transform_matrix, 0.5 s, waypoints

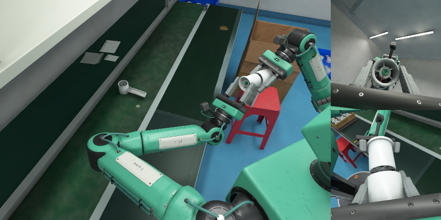R 429 -158 337, -6 77 -63, 100 8 1, 54. L 423 -96 367, 28 -71 64, -94 -8 32, 54. Camera 18 416 878, 59 -30 -75, -43 -90 2
right matrix: -0.062 0.996 -0.058 0.429 0.629 0.084 0.773 -0.158 0.775 0.012 -0.632 0.337; gripper: 0.054
left matrix: 0.175 -0.943 0.282 0.423 0.697 -0.084 -0.712 -0.096 0.696 0.321 0.642 0.367; gripper: 0.054

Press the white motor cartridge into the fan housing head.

right matrix: -0.083 0.993 -0.082 0.426 0.686 0.117 0.718 -0.156 0.723 0.003 -0.691 0.343; gripper: 0.044
left matrix: 0.156 -0.939 0.305 0.419 0.755 -0.086 -0.650 -0.092 0.637 0.332 0.696 0.368; gripper: 0.045
